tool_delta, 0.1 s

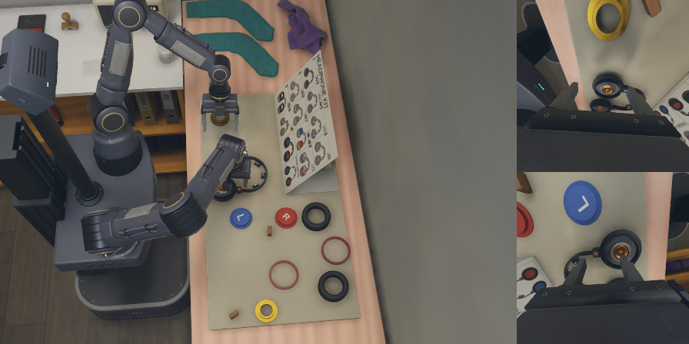R -65 1633 775, 1 100 -2, -100 1 7, 63. L -113 1608 966, -3 92 -39, 100 4 4, 92. Base. Camera 1706, 1 90 45, 100 -1 0

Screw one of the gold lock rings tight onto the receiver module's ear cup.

R558479502500500500500 L471515522500488510500 B500500500
